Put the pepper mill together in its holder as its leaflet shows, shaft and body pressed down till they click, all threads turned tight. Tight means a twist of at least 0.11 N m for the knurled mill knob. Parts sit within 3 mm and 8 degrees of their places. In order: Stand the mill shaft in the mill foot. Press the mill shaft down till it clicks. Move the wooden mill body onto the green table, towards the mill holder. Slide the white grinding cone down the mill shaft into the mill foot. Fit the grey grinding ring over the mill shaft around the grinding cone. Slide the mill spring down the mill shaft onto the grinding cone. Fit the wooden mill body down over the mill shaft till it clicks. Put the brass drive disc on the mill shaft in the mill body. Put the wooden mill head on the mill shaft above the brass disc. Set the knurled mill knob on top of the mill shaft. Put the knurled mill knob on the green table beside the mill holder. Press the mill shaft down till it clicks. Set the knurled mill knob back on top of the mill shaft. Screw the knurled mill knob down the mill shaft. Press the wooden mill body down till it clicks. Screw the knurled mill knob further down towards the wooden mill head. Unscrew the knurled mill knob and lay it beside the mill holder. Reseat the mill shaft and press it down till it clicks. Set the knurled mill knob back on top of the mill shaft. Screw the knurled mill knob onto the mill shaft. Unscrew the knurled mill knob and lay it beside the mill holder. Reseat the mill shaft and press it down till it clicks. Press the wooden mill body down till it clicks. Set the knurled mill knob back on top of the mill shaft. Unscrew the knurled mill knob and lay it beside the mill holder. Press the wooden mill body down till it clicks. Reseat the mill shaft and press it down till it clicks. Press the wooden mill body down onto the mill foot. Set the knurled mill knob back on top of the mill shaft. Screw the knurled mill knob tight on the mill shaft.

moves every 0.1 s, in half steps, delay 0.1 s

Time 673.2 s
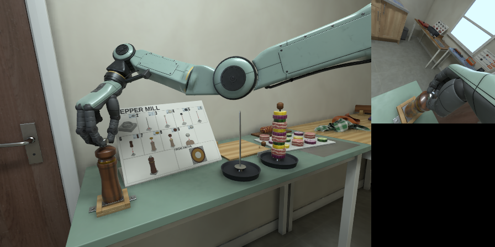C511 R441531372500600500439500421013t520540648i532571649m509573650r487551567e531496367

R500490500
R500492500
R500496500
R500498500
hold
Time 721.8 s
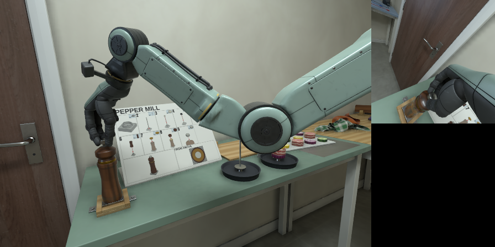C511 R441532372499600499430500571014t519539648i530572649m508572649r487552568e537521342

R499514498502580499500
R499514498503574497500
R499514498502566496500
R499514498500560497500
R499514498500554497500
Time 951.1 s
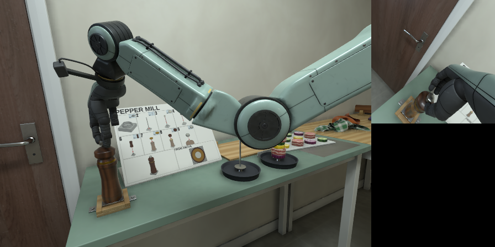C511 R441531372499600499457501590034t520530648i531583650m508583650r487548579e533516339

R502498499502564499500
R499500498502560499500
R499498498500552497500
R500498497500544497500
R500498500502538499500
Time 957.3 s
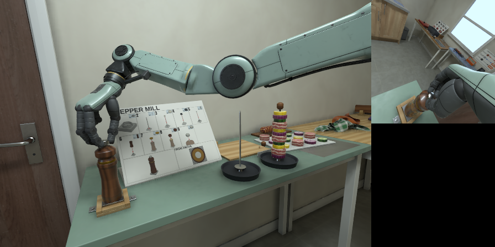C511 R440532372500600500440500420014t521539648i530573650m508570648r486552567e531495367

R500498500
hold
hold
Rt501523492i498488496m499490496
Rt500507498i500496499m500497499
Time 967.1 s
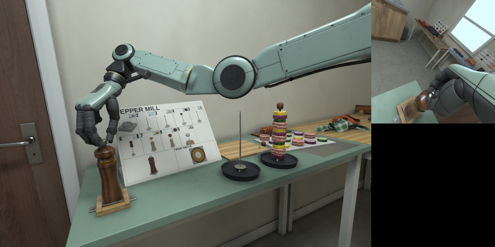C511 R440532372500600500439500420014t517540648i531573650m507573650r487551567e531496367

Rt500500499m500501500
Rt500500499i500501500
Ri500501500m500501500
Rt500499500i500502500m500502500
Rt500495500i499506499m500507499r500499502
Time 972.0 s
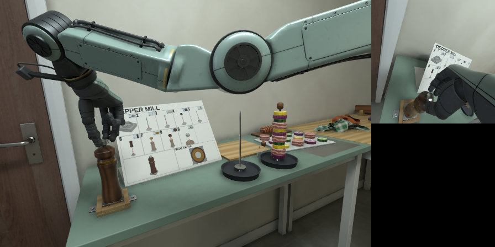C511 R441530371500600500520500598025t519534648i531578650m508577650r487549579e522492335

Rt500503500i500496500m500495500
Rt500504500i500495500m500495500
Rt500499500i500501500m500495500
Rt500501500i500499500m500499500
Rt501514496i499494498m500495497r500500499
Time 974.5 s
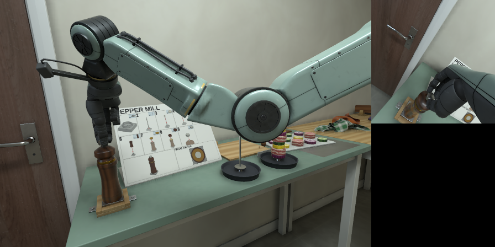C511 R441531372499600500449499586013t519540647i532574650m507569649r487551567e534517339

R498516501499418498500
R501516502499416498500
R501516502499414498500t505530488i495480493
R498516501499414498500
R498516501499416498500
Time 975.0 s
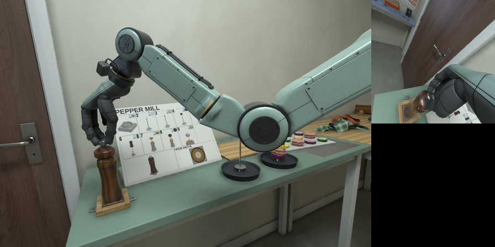C511 R441531372500600501405499531012t519540647i532575650m507568649r487551567e539523348

R500516503496416498500
R500514503496418498500
R500514503499424498500
R500514500499428498500
R500514500499432498500
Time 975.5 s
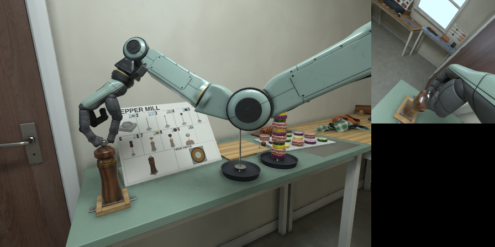C511 R440531372500600501410500457012t521540647i531575650m507567648r487551567e537515361

R500514503497442500500t503530488i496478491m500490495
R500514500499450498500
R500514500499462498500
R500514500499480498500
Rt502530488m500491496
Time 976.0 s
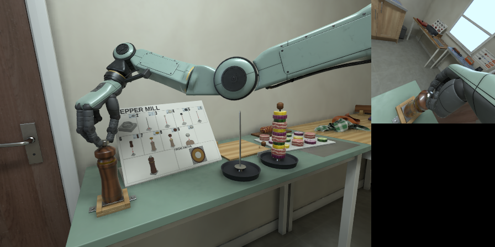C511 R440531372499600500439500420012t521540647i530576650m507567648r487551567e531495367

hold
hold
R501508502
R501504502
R498502501
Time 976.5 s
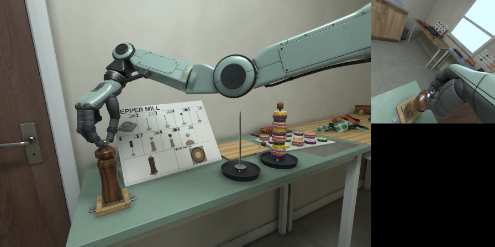C511 R440531372500600500440500420012t520540647i530576650m507567648r487551567e531495367

R500500500t501530488
hold
R500500500t500523492i498480493m501494498
Rt500520494i498482494m501496499
R500500500
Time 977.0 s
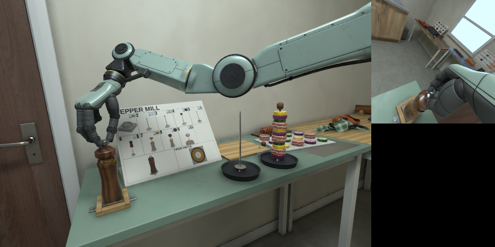C511 R440531372500600500440500420013t519540648i531575650m507568649r487551567e531495367

Rt501521493
hold
hold
R500496500
R500492500
R500490500
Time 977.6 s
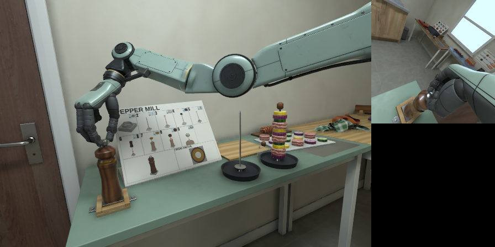C511 R440530372500600500440500420013t518539648i531575650m508568649r487551567e531495367

R502490499
hold
R500498500
R500502500t503524491i496481493m500493497
R500506500t504527490i496480492m500491496
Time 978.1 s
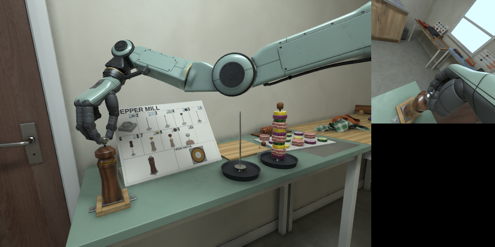C511 R440529372500600500440500420013t518539648i531575650m508568649r487551567e531494367

R500510500t504531488i496478491m500490495
R501512502
R503510500
R502508499
hold
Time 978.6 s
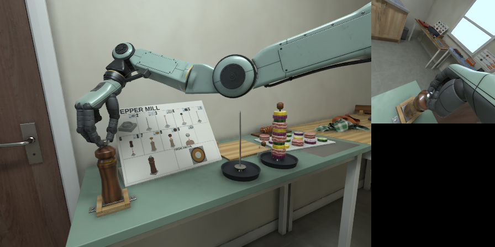C511 R440531372500600500440500420013t519539648i531575650m508568649r487551567e531495367

R500508500
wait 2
R498510501
R497512503
R498512501
hold
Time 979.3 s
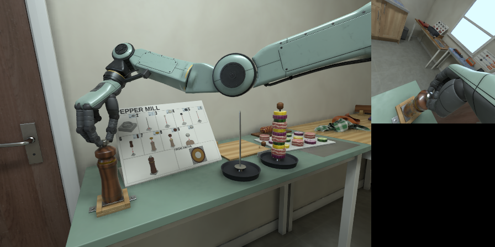C511 R440531372499600500440500420013t519539648i531575650m508568649r487551567e531494367

Rm500492497
R500512500
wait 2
R500516500
R500518500
R500520500
R500522500
R500522500
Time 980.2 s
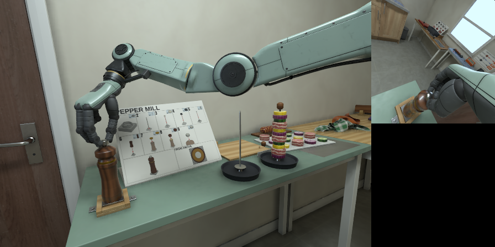C511 R440531372499600500440499420013t518540648i531574650m508568649r487551567e531494367

Rt506531488i496478491
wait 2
R501522502
R501526502
R500528500
R500530500t506531487i498482494m499488494
hold
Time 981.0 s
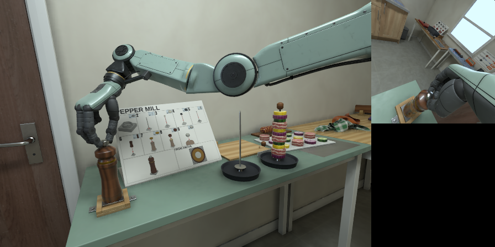C511 R440532372499600500440499420012t517539648i529574650m508567648r487551567e531495367

hold
hold
hold
R500514500
R500510500
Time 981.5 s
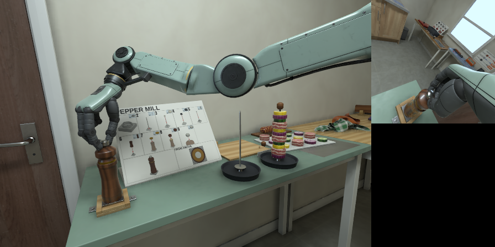C511 R440533372499600499440499420008t517542647i531576650m508562646r487551567e531495367

R500506500
R502502499
hold
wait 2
Rt503515495i499489497m500497498
Rt500499500i500499500m500499500
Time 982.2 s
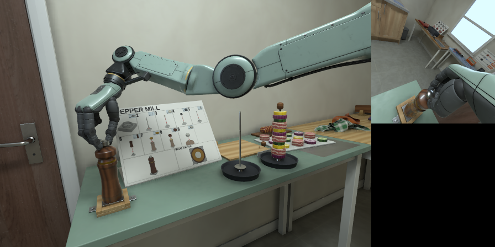C511 R440533372500600500440500420008t517542647i531576651m508562646r487551567e531495367

Ri500501500m500501500
hold
Rt500501500i499501500m500501500
Rt500500499i499501500m500501500
Rt500496500i499505500m500506501r500500501
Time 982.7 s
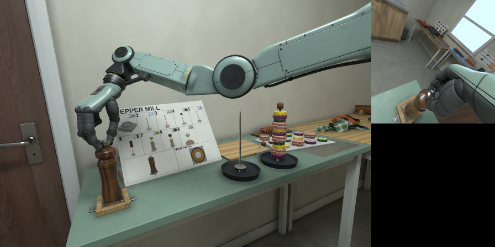C511 R440533372500600500440500420013t517540647i531578651m508564646r487551567e531495367

Rt502490501i500508499m500517502r500498506
Rt502488502i500508499m500522503r500499506
Rt502492501i501503499m501523503r500499506
Rt501497501i500499500m501508502r500499506
Ri500497500m500499501r500499505
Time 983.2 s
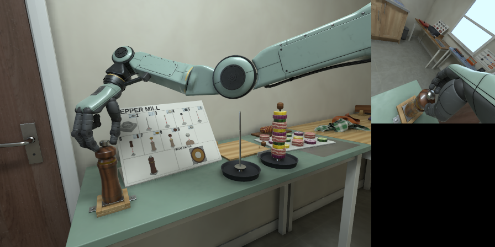C511 R440533372500600500440500420040t519528648i531586650m508589649r487550575e531496367

Rm500495500r500499504
hold
hold
R501492502r500500501
R503486500
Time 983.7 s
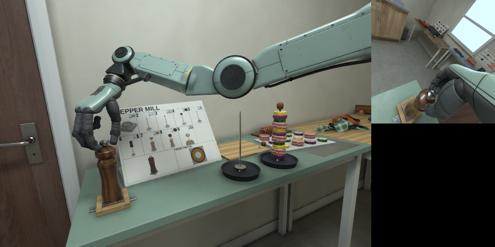C511 R440533372500600500440500420037t519528649i530584650m508584650r487549579e531495367

R503486500
R502490499
hold
hold
hold
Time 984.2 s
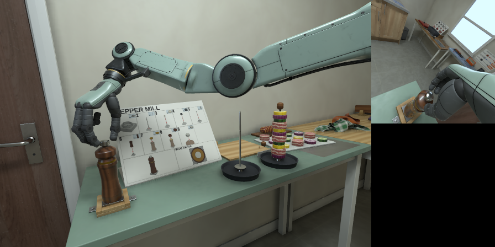C511 R440530372500600500440500420037t519528649i530584650m508584649r487549580e531495367

R500500500500518500500t500502499
R500500500500536500500t501506499i500498500m500498500r500500498
R502500499500546500500t500501500i500499500r500499500
R502500499500556500500t500503500i500499500m500499500r500500499
R502502499500562500500t500498500r500500501
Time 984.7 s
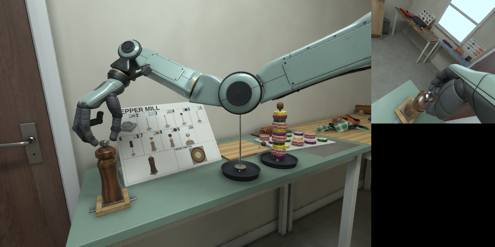C511 R440530372500600500416500446032t520531649i530583650m508583649r487548579e535509364

R502502499500566500500t500498500
R500500500502572499500
R500500500502578499500
R500500497502580499500
R500500497502582499500
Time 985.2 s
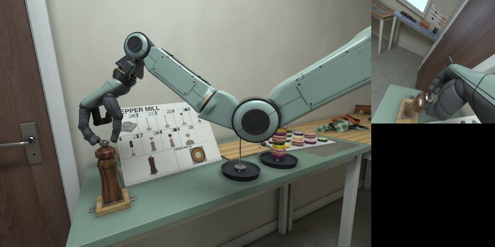C511 R441530372500600499401500515034t520530648i530583650m508583649r487548580e539522353

R500500497502584499500
R500500497502586499500
R499500498503586497500
R499500498503584497500
R499500498503580497500
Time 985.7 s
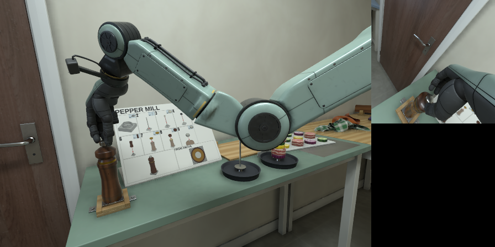C511 R441530372499600499444501583034t520530648i530583650m508583649r487548580e534518340

R500500497503570497500
R500498497503564497500
R499498498502560499500
R500498500502552499500
R500500500500544497500
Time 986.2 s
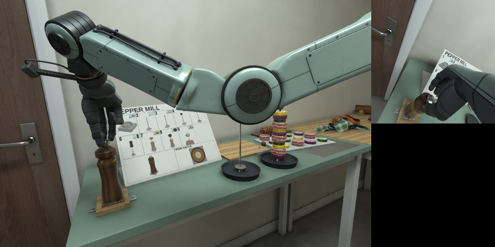C511 R440530372499600500497500600034t520530648i530582650m508583649r487548580e527505336

R499500498499538498500
R502498499500524500500
hold
R500500500
hold
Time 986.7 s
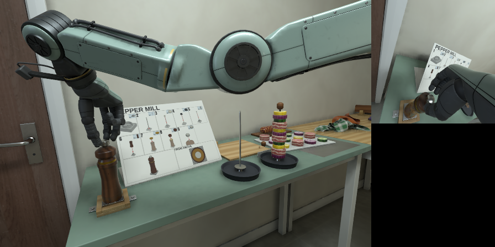C511 R441530371500600500520500598034t520530648i530582650m508583649r487548580e522492335

hold
hold
R500502500
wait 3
Rt500503500i500497500m500497500
Rt500504500i500496500m500496500
Rt500504500i500496500m500496500
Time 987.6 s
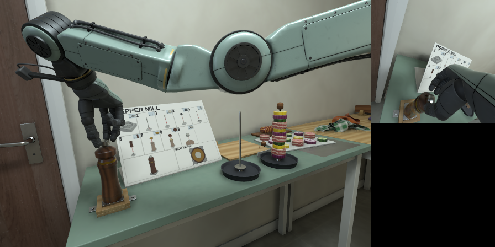C511 R440530371500600500520500598031t520531648i530581650m508581650r487548580e522492335

Rt500504500i500495500m500496500
Rt500504500i500495500m500496500
Ri500495500m500496500
Rt500498500i500495500m500496500
Ri500495500m500495500
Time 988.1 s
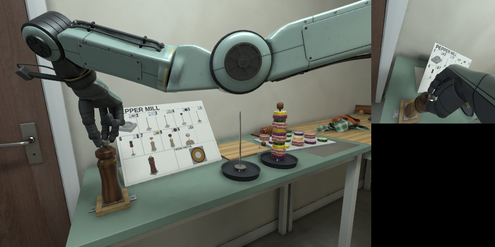C511 R440530371500600500520500598020t520535649i530573650m508575650r487548580e522492335

Ri500495500m500501500
Ri500495500
Ri500497500
Rt501511498i499496498m500494498r500500499
Rt501518496i499493497m499490497r500500496
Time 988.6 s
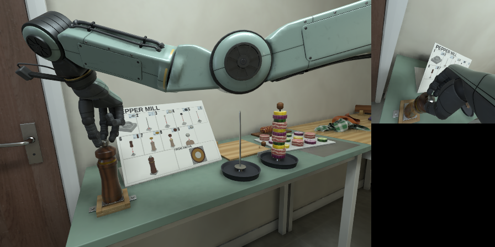C511 R440530371500600500520500598019t520533649i531568650m508575649r487549580e522492335

hold
Rt502517495i498491497m500492497r500500496
Rt502520494i498490496m500490496r500500497
Rt502523492i497488495m500488495r500500497
Rr500500497
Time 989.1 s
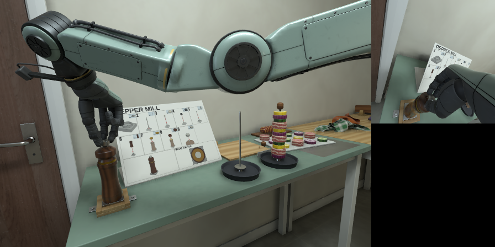C511 R440530371500600500520500598015t520536648i531568650m508572649r487549574e522492335

Rr500501497
R500504500r500501497
R500512500
R500516500t503524492m499488495r500501497
R500522500t503528490i498487495m499486494
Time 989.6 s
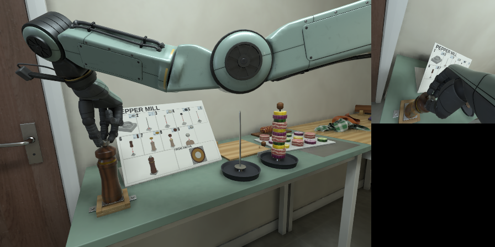C511 R440531371500600500520500598014t520536648i530568649m508572649r487550570e522492335

R500524500499490498500t503531488i498485494m499485493r500501498
R500522500499474498500t504533487m499484493r500502499
R501522502500464497500
R501522502500454497500
R500522500499446498500
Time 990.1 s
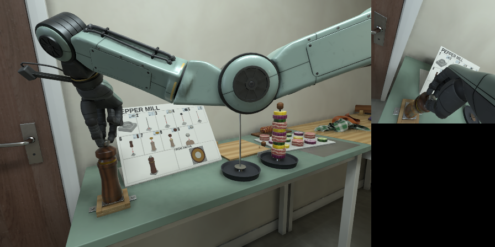C511 R441531371500600500499500600013t521537648i532567649m508572649r487552567e525501335

R500522500499440498500
R501522502500434497500
R500522503499426498500
R500522503499422498500
R501522502499418498500
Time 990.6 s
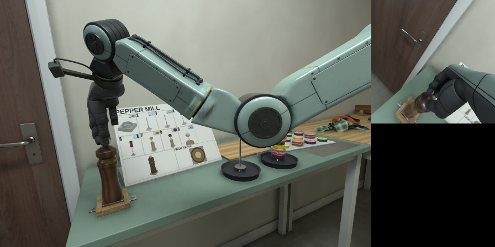C511 R441531372500600500434500575013t521537648i532567649m508572649r487552567e535520341

R501522502499416498500
R500522503499414498500
R498522504499414498500
R498522504497416500500
R500522503497418500500
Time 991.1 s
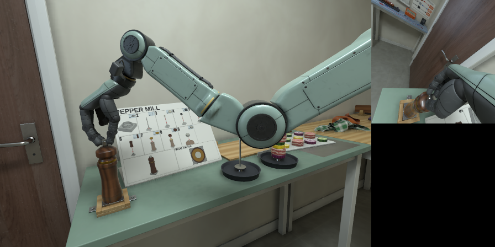C511 R440531371500600501400499504013t521537648i532567649m508572649r487552567e539521354

R498522504499420498500
R498522504497424497500
R498522504497430497500
R498520504499434498500
R498520504499442498500
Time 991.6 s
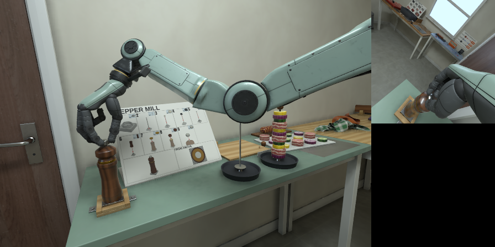C511 R440531372499600501421500439013t521538648i532567649m508572649r487552567e534507364

R500520503499450498500
R501520502499466498500
R500520500499484498500
R498520501499496498500
hold
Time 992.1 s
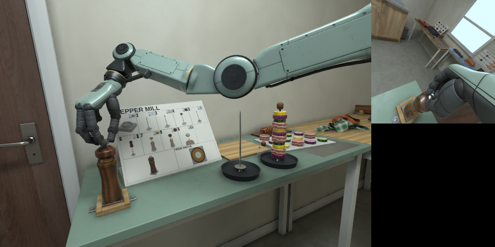C511 R440531372499600500440500420013t521538648i532567649m508572649r487552567e531496367

hold
R498516501
R500510500
R500506500
R500504503
R500502503
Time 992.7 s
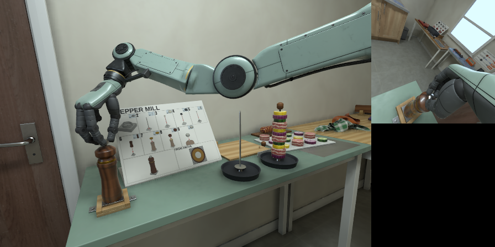C511 R440531372500600500440500420013t521538648i532567649m508572649r487552567e531495367

hold
R500504500
hold
Rt501524492i497489496m499488495
Rt500508498i499496499m500496499
Rt500499500i500501500m501500500
Rm500501500
Ri500501500
Rt500500499i500501500m500501500
Rt500498500i500503500m500503500
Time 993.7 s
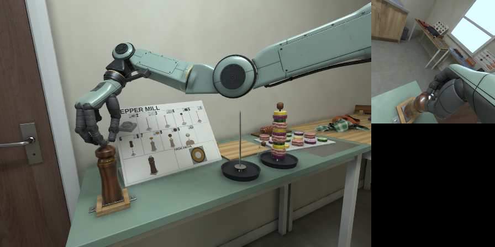C511 R440531372500600500440500420017t521535648i532569650m508574649r487552567e531495367

Rt499494500i500510500m500508500r500498503
Rt498491500i500515499m500511500r500497507
Rt499495500i499512500m500507500r500497508
Rt499499501i499505501m500502501r500498508
Rt499502501i499500501
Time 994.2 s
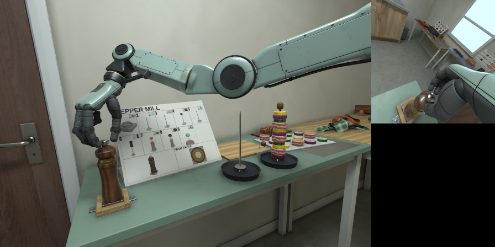C511 R440531372500600500440500420037t520527648i532583649m508584649r487549574e531496367

Rr500500504
hold
hold
hold
R500500500500502500500
R500500500500518500500
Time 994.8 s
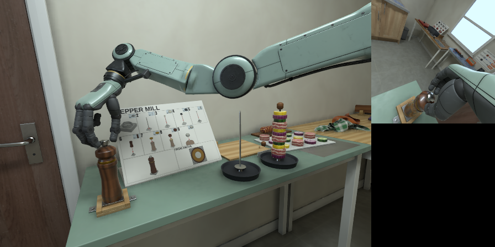C511 R440531372500600500439500421035t519529649i531583650m508583650r487549580e531496367

R500500500500536500500
R502500499500546500500
R502500499500554500500
R502500499500560500500
R502500499500566500500
